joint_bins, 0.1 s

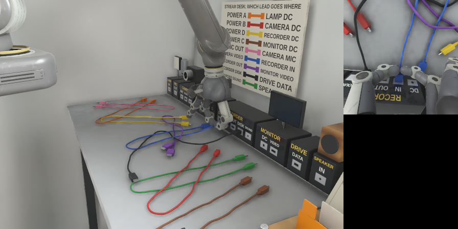R joints 30 52 11 96 -24 33 -95, 613 -217 891, 9 -2 -100, 23 97 0, 1, tips 0 -15 158, 30 120 161, 0 9 161, -30 125 157. Torso joints 880. Base. Camera -112 -824 1267, 62 71 -34, 75 -66 0

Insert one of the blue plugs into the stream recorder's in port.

128 128 128 128 128 128 128 0 128 131 126 128 125 131 128 123 125 128 125 131 128 128 128 128
